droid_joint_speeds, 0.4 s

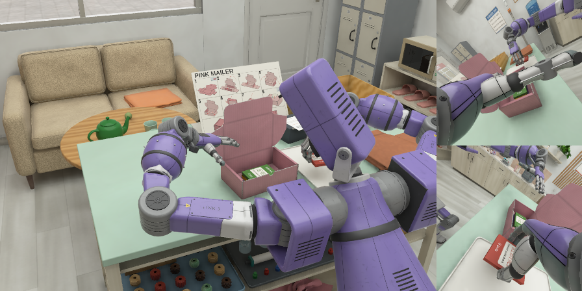R joints 135 61 -87 101 122 -72 -46, 498 -181 902, 0 0 -100, 9 100 0, 63, tips 16 8 125, 21 86 126, 4 86 125, -13 85 122. L joints 136 71 -82 101 128 -67 -42, 507 219 963, 8 -21 -97, -32 92 -22, 96, tips 122 -2 32, 27 -142 99, 4 -151 104, -17 -143 100. Torso joints 257. Base. Camera -591 642 1679, 81 -32 -48, -37 -93 -1

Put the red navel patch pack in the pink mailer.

[0.45, -0.34, -0.28, 0.20, -0.82, 0.45, 2.04, 0.50, 0.000, 0.000, 0.000, 0.000, 0.000, 0.000, 0.000, 0.000, 0.000, 0.000, 0.000, 0.000, 0.01, 0.00, 0.00, 0.00, 0.00, 0.00, 0.00, 0.00, 0.000, 0.000, 0.000, 0.000, 0.000, 0.000, 0.000, 0.000, 0.000, 0.000, 0.000, 0.000, -0.002, 0.000, 0.000, 0.000]
